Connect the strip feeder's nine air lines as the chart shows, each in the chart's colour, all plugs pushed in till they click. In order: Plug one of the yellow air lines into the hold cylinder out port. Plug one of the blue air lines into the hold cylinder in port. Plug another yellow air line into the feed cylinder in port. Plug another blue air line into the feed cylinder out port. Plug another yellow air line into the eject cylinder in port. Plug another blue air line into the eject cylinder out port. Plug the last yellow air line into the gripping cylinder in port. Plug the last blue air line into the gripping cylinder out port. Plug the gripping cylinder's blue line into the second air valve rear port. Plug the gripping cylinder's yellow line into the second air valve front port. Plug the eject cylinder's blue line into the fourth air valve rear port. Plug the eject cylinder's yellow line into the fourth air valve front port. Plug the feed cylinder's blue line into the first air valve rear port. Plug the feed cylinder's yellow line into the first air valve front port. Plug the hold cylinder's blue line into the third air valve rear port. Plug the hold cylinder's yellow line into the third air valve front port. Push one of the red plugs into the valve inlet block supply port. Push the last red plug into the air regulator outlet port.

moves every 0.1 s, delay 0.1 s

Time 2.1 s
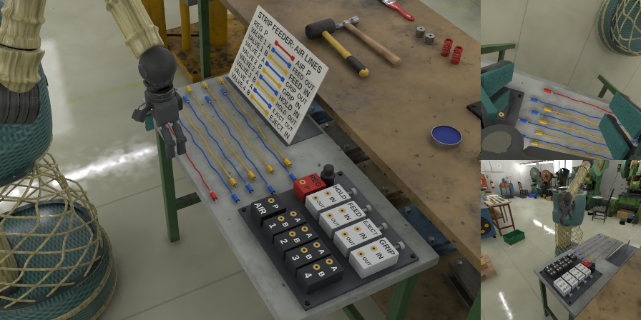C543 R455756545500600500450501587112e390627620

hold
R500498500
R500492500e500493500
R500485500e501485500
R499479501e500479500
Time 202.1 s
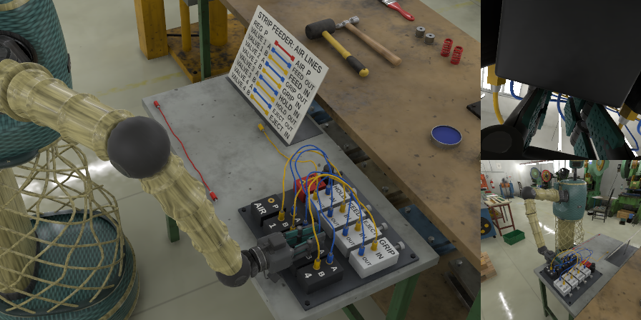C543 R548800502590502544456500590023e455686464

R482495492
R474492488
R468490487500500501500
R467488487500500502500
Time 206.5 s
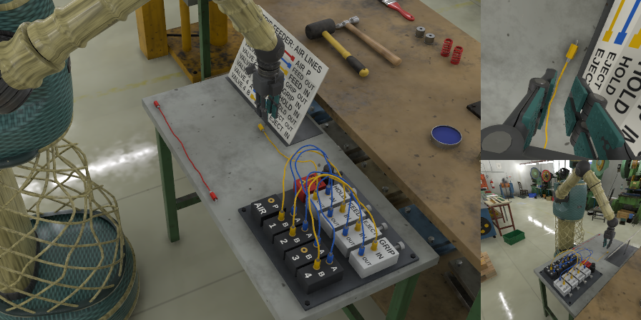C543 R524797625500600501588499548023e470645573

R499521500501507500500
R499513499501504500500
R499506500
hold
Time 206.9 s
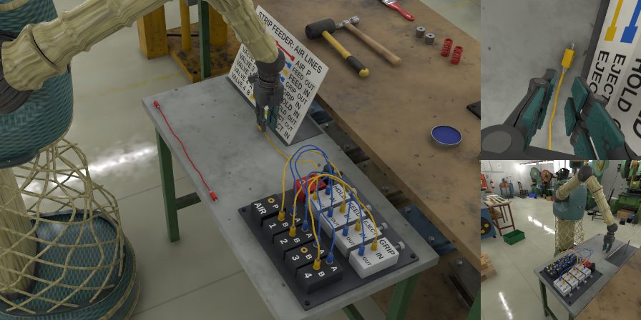C543 R524807626499600502593500538023e473652576

hold
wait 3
R500500499
hold
hold
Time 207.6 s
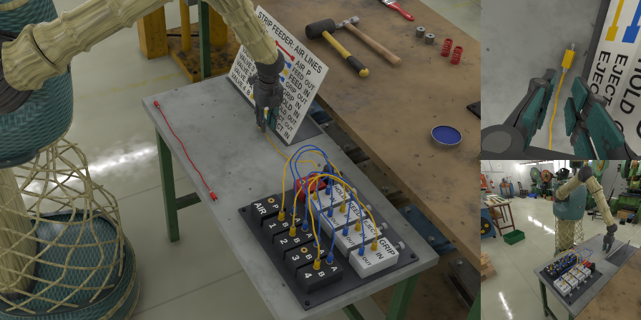C543 R524808626499600502593500537023e473652576

R500500500
hold
R500501500
R499504502
R498508505
R498513508
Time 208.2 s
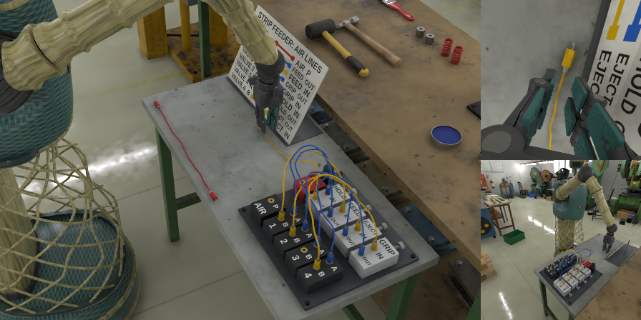C543 R524808626499600502593500537023e474652576

R498516509
R498516506
R499513502
R500509500
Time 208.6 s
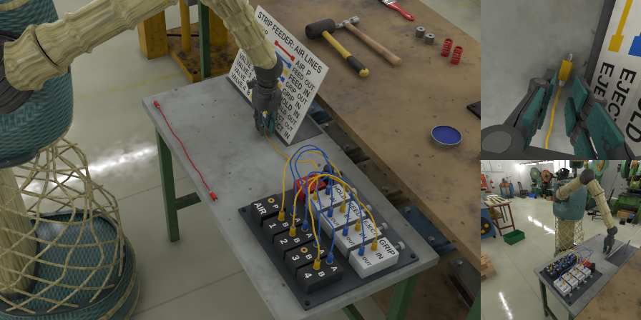C543 R523815629499600502593500537023e475657580

R500505500
R499503501
hold
hold
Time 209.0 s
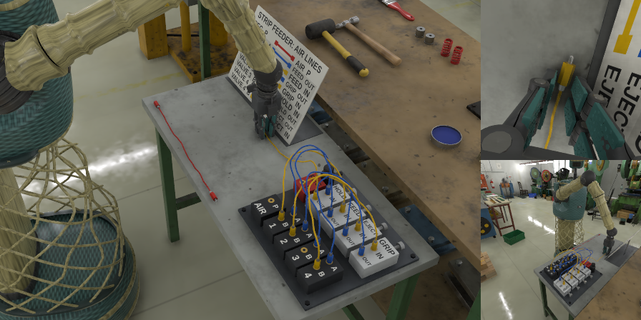C543 R523818629499600502593500537023e476659582

R500500500500500500477
hold
hold
hold
